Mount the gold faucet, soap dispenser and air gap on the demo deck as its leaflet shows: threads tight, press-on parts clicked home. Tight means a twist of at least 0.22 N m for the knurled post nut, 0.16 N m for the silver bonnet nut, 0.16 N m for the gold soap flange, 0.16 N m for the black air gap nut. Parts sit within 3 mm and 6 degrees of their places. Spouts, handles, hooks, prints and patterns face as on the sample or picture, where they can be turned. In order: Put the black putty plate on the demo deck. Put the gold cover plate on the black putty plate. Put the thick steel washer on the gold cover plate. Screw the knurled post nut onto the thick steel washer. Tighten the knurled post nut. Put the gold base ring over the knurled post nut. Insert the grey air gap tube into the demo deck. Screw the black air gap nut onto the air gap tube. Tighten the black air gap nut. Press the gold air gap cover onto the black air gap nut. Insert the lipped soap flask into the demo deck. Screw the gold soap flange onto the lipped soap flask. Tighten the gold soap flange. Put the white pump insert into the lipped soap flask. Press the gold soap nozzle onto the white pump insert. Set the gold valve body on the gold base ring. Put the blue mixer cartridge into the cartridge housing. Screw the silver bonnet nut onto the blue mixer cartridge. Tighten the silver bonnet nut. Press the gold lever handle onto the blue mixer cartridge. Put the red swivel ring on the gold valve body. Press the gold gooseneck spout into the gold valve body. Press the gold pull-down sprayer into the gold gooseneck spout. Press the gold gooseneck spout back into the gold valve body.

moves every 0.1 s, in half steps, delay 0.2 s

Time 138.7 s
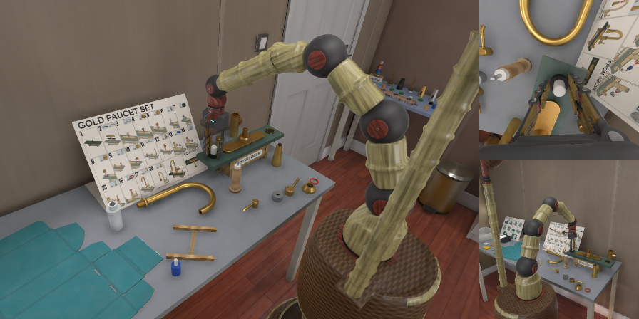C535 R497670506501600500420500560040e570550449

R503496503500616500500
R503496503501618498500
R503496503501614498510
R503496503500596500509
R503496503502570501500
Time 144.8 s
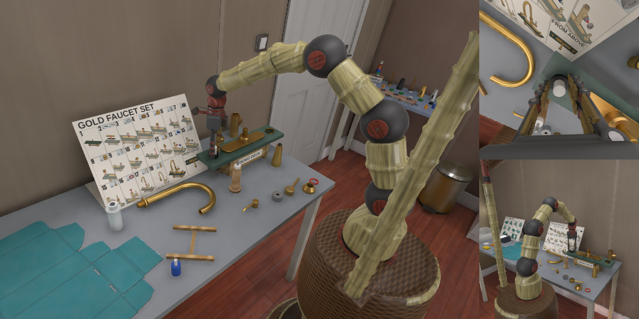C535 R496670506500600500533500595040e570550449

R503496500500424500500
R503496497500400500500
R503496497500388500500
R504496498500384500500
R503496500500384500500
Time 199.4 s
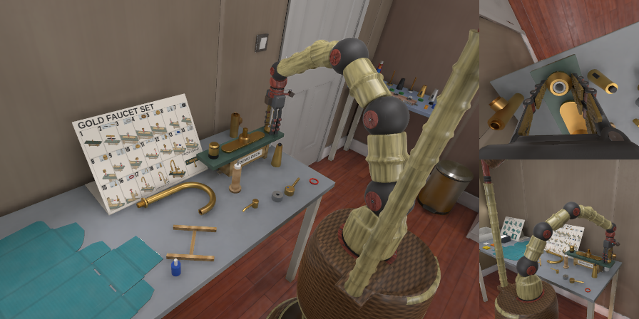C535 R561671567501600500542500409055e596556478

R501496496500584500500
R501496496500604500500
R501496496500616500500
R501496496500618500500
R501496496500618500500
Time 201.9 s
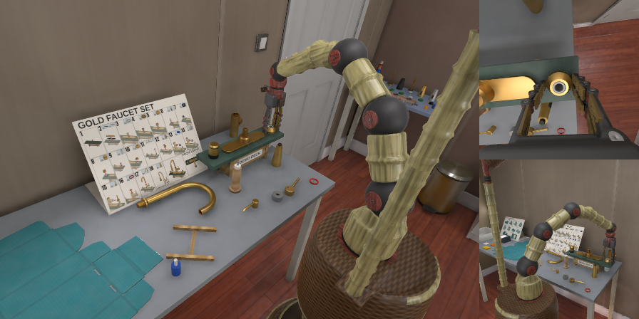C535 R561671567501600501574499567062e596556478

R500496497500398500500
R500496497500388500500
R500496497500384500500
R501496498500384500500
R500496497500384500500
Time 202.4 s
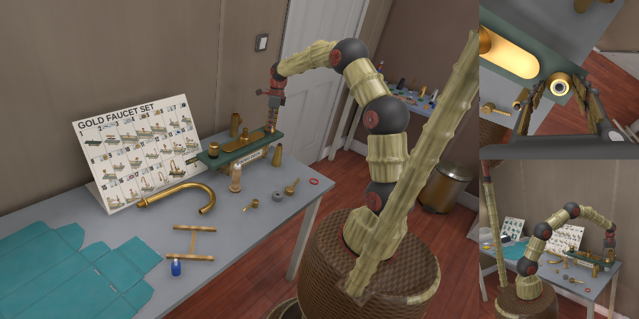C535 R561671567501600500492500600062e596556478

R500496497501386498500
R500496497501386498500
R500496497498386499500
R501494498498384499500
R501496498500384500500
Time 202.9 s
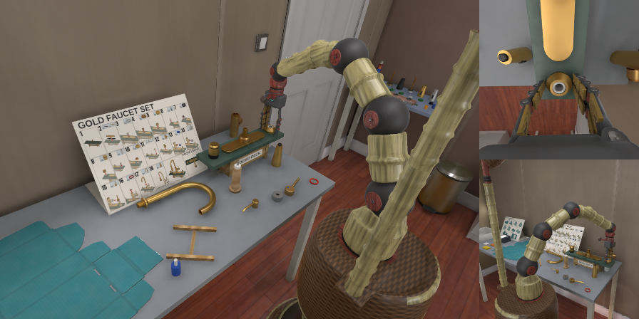C535 R561671567501600500416501555062e596556478

R503496497500386500500
R501496496500386500500
R500496497500384500500
R500496497500384500500
R500496497500386500500
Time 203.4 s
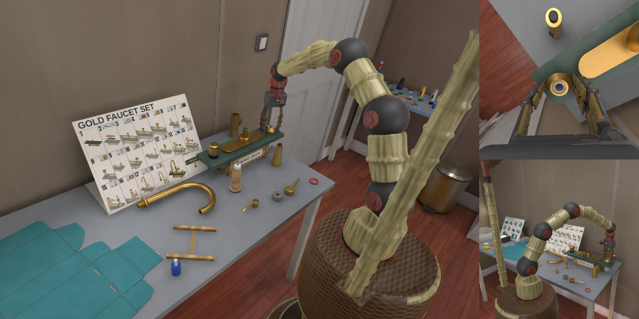C535 R561671567501600500415501448062e596556478

R500496497500386500500
R500496497501386498488
R500496497501384498500
R500494497500388500500
R500494497498406499500
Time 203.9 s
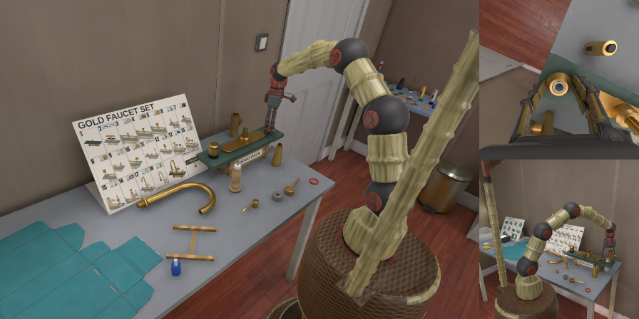C535 R561671567501600501499501400062e596556477

R501496498500428500500
R500498497500460500500
R501498496500484500500
hold
R501498496500500500494
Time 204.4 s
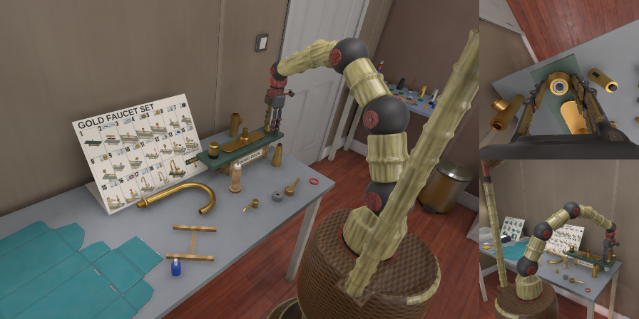C535 R561670567501600501541500409055e596556478

hold
hold
R501498496500526500500
R501498496500554500500
R501498496500584500500
R501498496500604500500
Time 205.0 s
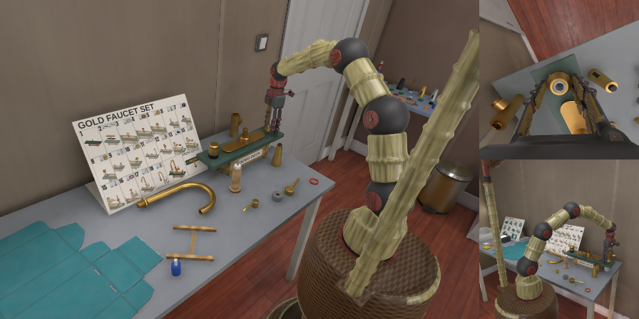C535 R561670567501600501526500403055e596556478

R501498496500614500500
R501498496500616500500
R501498496500618500500
R499498494502618501500
R499498494502616501500
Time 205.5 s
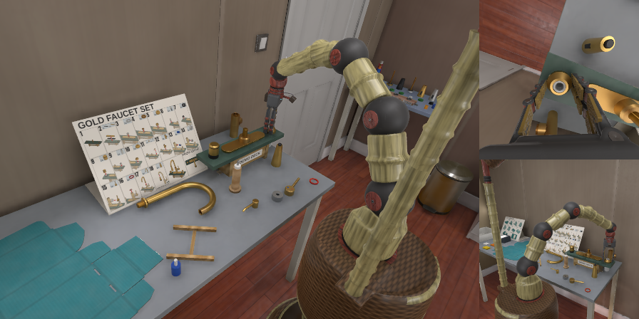C535 R561671567501600500444501417055e596556478

R499498494500616500500
R499498494500618500500
R499498494500618500500
R501498496500616500500
R500498497500616500500
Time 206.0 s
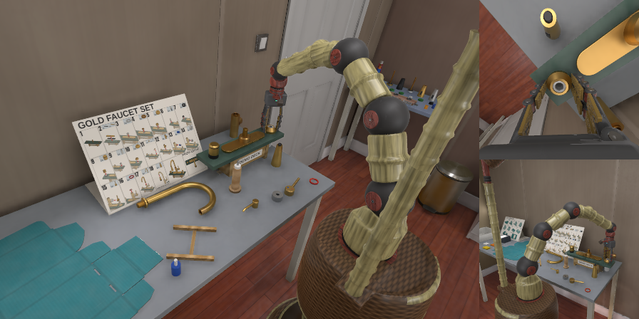C535 R561671567501600501401501515055e596556477

R500498497500618500500
R500498497502618501500
R500498497502616501500
R500498497502614501500
R500498497502614501500
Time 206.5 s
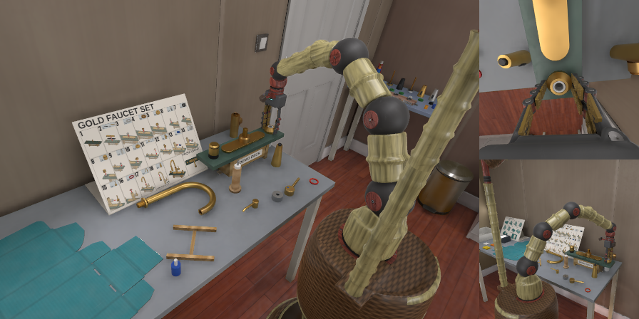C535 R561671567501600500461500592055e596556478

R500498497502614501500
R500498497503616500500
R500498497503612500510
R500498497503594500507
R501498496500568500500
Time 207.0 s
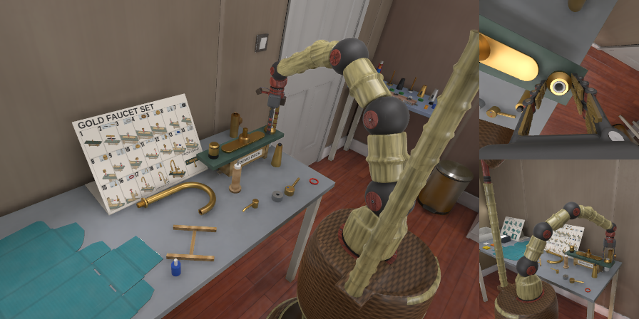C535 R561671567501600500549499587055e596556478

R501498496500516500500
R500496497501464498500
R498494499503420500500
R500494497500398500500
R500496497500388500500
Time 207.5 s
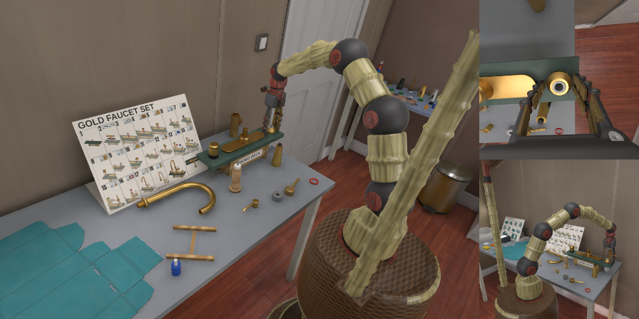C535 R561671567501600500565499576062e596556478

R501496498500386500500
R500496497500384500500
R501496496500384500500
R500496497500384500500
R501496498500386500500
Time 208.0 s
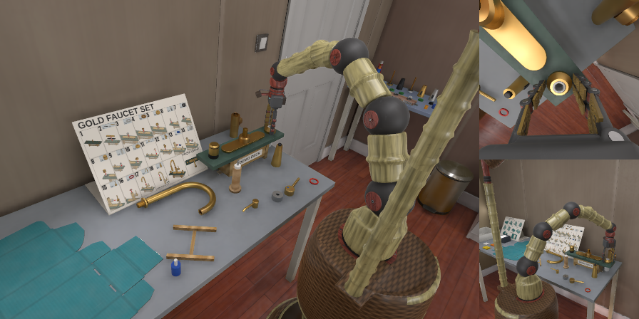C535 R561671567501600500462500593062e596556478

R501496498501386498500
R500498497501386498500
R500496497498384499500
R500496497498384499500
R501496498500386500500
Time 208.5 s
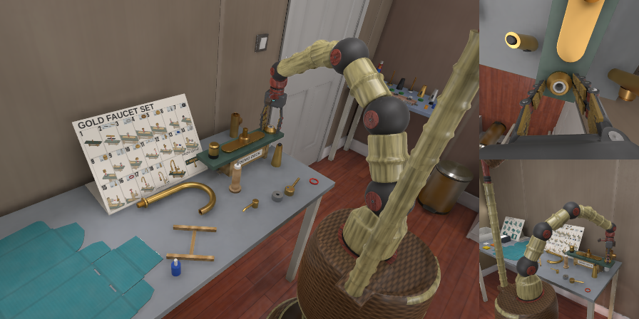C535 R561671567501600501404501527062e596556478

R500496497500386500500
R500496497500386500500
R500496497500384500500
R500498497500384500500
R500496497500384500488
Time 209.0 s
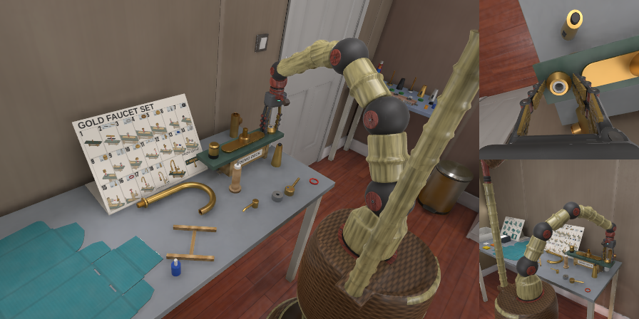C535 R561671567501600500434501425062e596556478

R500496497501386498500
R500496497501390498500
R501496496500406500500
R501496496500428500500
R501496498500460500500
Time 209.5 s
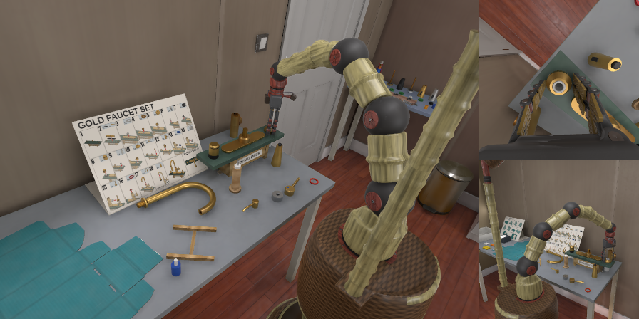C535 R561671567501600500524500403061e596556478

R501496496498484499500
hold
R501498496500500500494
hold
hold
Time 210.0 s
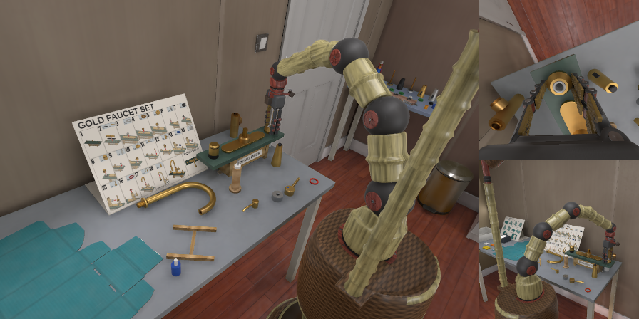C535 R561671567501600501541500409055e596556478

R501498496500526500500
R501498496500554500500
R501498496500584500500
R501498496500604500500
R501498496500614500500
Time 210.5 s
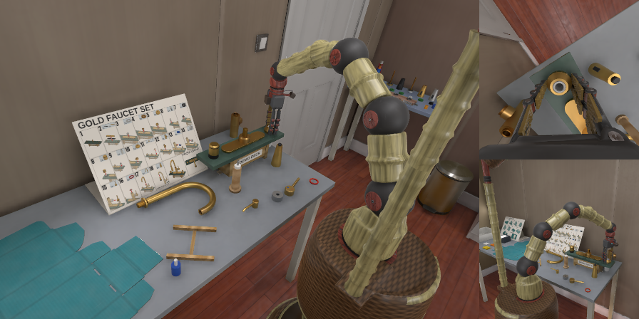C535 R561671567501600501510500401055e596556478

R501498496500616500500
R501498496502616501500
R499498494502618501500
R499498494500618500500
R499498494500616500500
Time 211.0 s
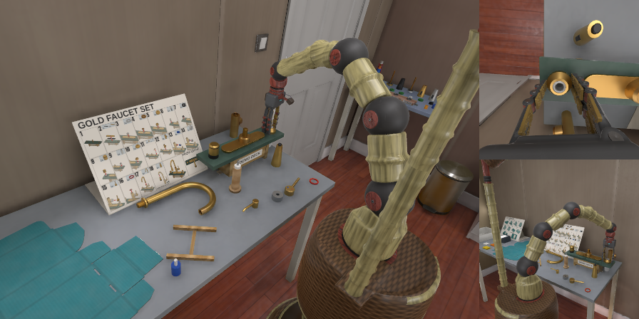C535 R561671567501600501421501438055e596556478

R499498494500616500500
R501498496500616500500
R500498497500616500500
R500498497500618500500
R500498497502616501500
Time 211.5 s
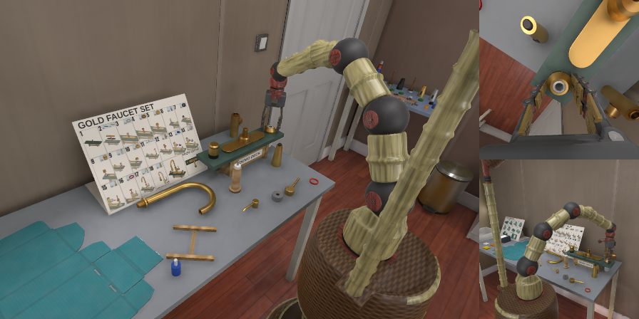C535 R561671567501600500410501544055e596556478

R500498497502616501500
R500498497502614501500
R500498497502616501500
R500498497502616501500
R500498497503616500500
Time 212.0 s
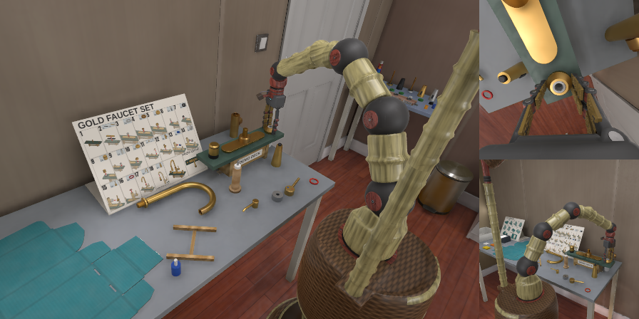C535 R561671567501600500480500598055e596557478

R500498497503614500500
R500498497503610500510
R501498496502594501507
R501498496501568498500
R501498496501516498500
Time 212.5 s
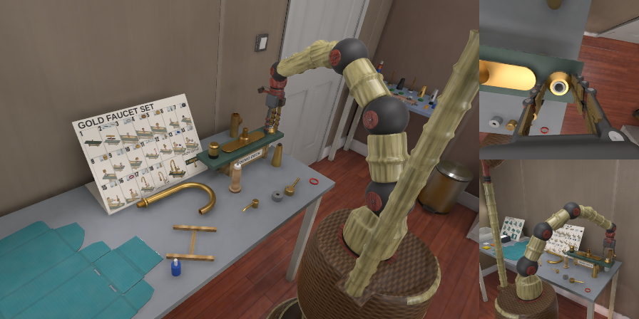C535 R561671567501600500569499572055e596556478

R498494499500464500500
R500494497500422500500
R501496498500398500500
R500496497500386500500
R500496497500384500500
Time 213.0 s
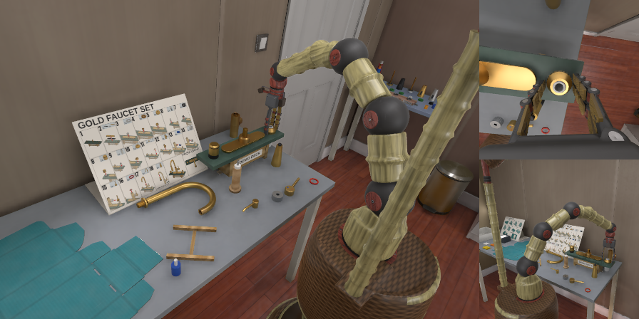C535 R561671567501600500541499591062e596556478

R500496497500384500500
R500496497500386500500
R501496498500386500500
R501496498500386500500
R500496497500384500500
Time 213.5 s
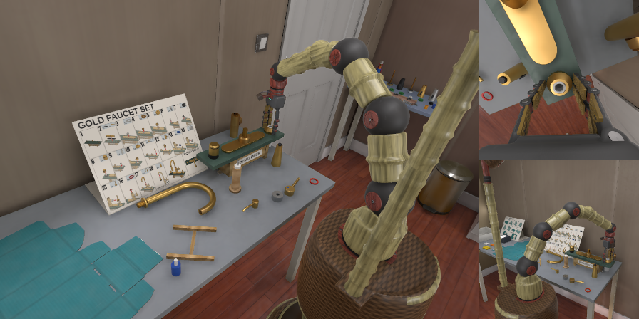C535 R561671567501600501444500583062e596556478

R500496497498384499500
R500496497498384499500
R500496497500386500500
R500496497500386500500
R501496496500386500500
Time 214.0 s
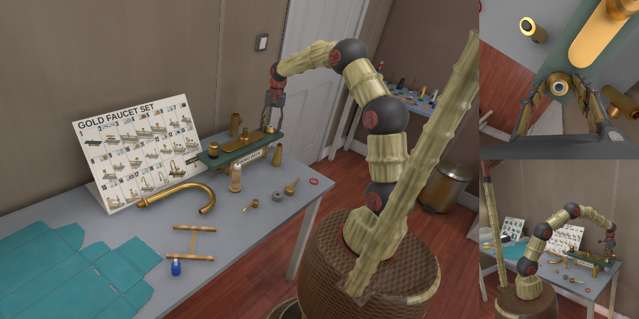C535 R561671567501600500400501496062e596557478

R500496497500384500500
R501496498500384500500
R501496498500386500500
R500498497500386500488
R500498497500384500500
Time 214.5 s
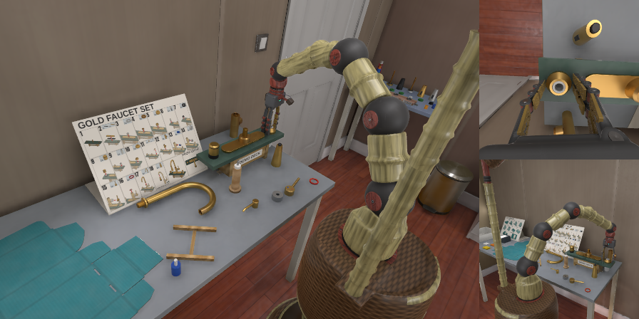C535 R561671567501600500460500408062e596556478

R500496497500388500500
R500496497500406500500
R500496497500428500500
R499496494500460500500
R499496494500484500500
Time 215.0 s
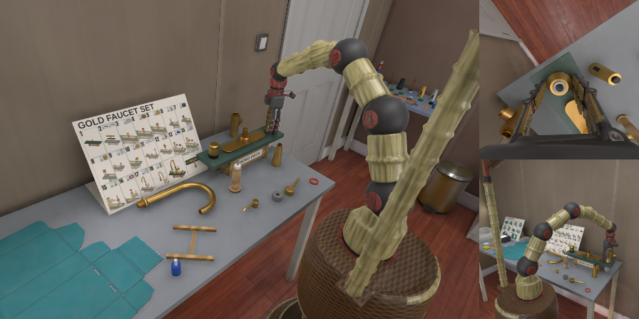C535 R561671568501600500539500408055e596557478

R501496496500498500494
hold
hold
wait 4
R499496494500526500500
R499496494500554500500
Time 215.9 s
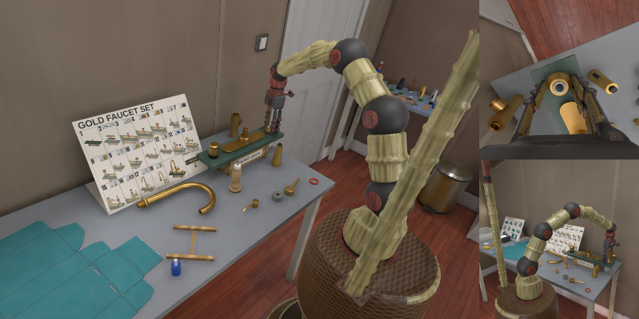C535 R561671567501600500541500409055e596556478

R499496494500582500500
R499496494500600500500
R499496494501612498500
R499496494503616500500
R499496494502616501500
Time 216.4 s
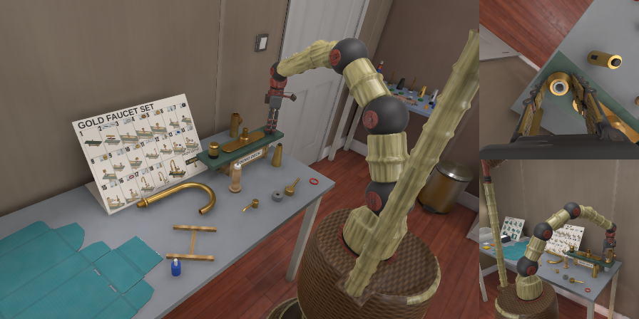C535 R561671567502600500464500407055e596556478

R501496496502614501500
R501496496500614500500
R500496497500614500500
R498496496500616500500
R498496496500616500500
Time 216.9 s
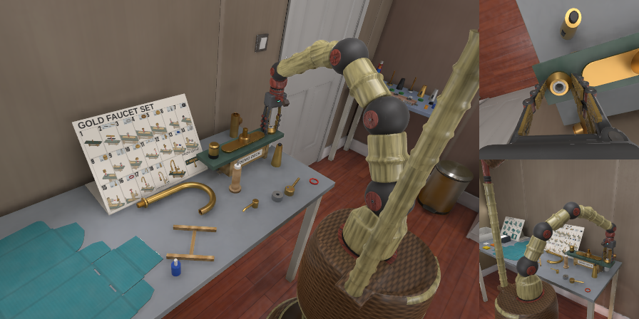C535 R561671567501600500402501479055e596556478

R498496496500614500500
R500496497502610501500
R500496497502592501500
R500496497500570500500
R500496497500540500500
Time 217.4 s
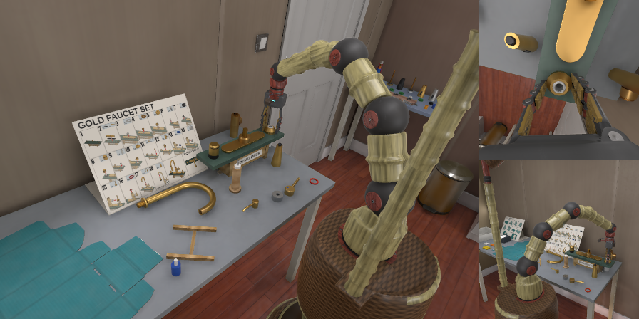C535 R561671567501600500423501564055e596556478

hold
hold
hold
R500496497502526501500
R500496497502554501500
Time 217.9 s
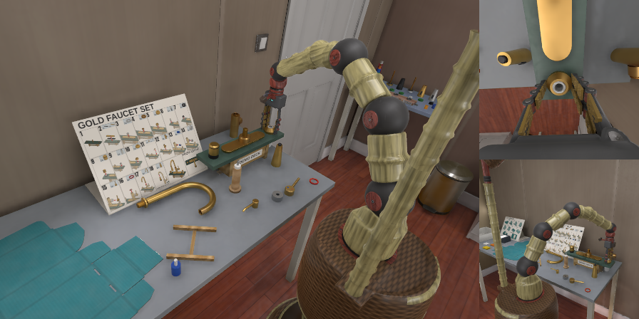C535 R561671567501600500432501574055e596557478

R500496497502584501500
R500496497502604501500
R503496497500480500500
hold
hold
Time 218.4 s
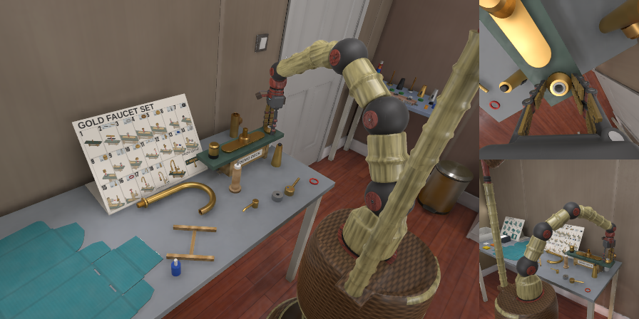C535 R561671567501600500473500596055e596556478

hold
hold
R498496496500516500500
R498496496500532500500
R498496496500548500500
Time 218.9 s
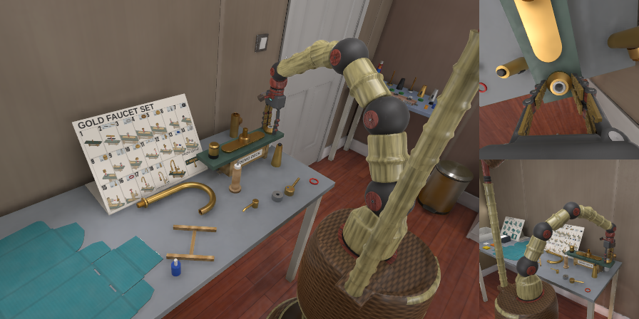C535 R561671567501600501453500588055e596556478

R498496496500556500500
R500496497500554500500
R500496497500542500500
R500496497500526500500
hold
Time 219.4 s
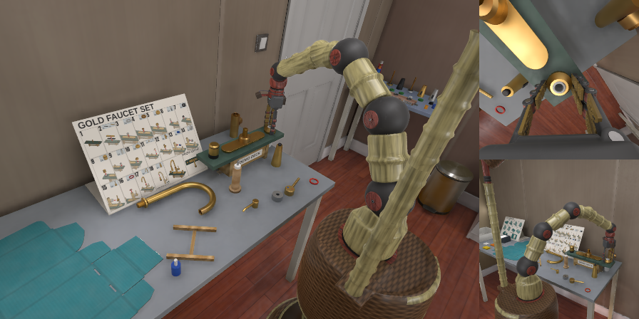C535 R561671567501600500494500600055e596556478

hold
hold
R503496497500502500510
R503496497500502500508
hold
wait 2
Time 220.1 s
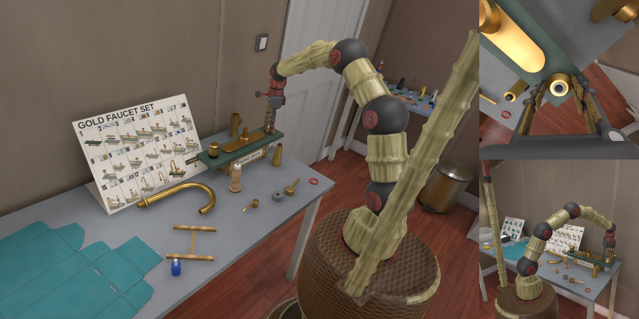C535 R561671567501600500496500600056e596556478

hold
R500498497
hold
hold
hold
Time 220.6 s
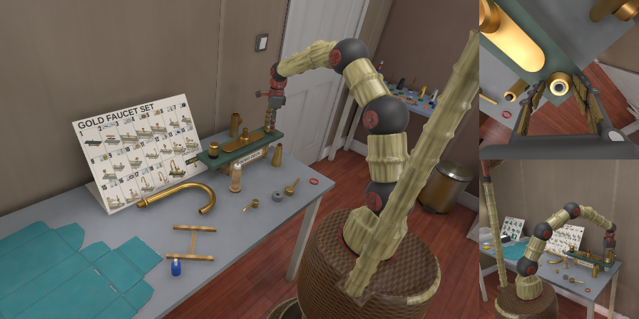C535 R561672567501600500497500600063e596557478

R500484497
R500470497500500500478
R500448497
R498434493
R494428479
R487434463500498500500
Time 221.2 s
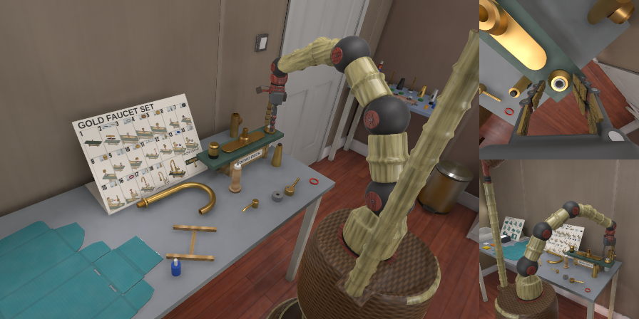C535 R561663567501600500497500600062e597553476

R479456438500496500500
R471478419498496499500
R467498402498496499500
R465504395498494499500
R466502391500494500500
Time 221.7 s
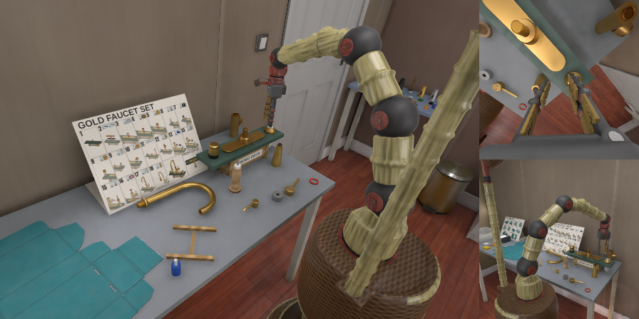C535 R555654551501600500495500600041e597544463

R466496391500494500500
R464492393499494502500
R460490394497494500500
R455494398497492500500
R451498399498492499500
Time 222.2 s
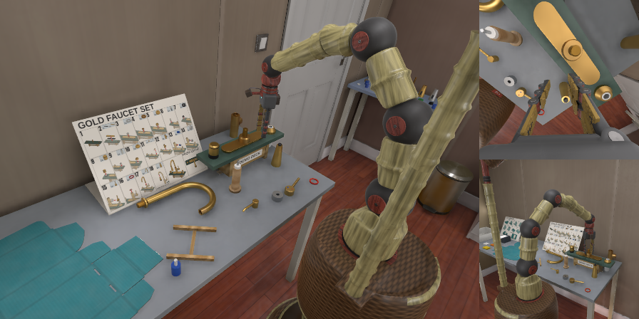C535 R545654524501600501489499599041e597536446

R448500403497490500500
R448498403497490500500
R452498408499490502500
R454498415499492502500
R459502430499494502500
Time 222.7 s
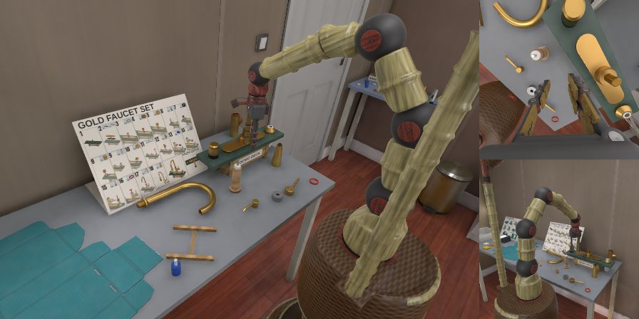C535 R531654500502600501481499598041e596533434

R467504446499494502500
R478504467
R488502480
R496500492
hold
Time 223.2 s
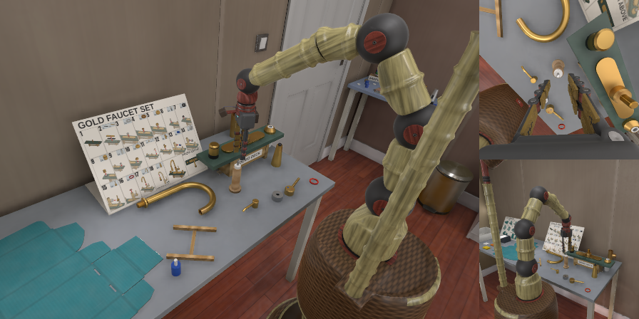C535 R523656487501600501477499597041e593533430

hold
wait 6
R504498501
hold
hold
hold
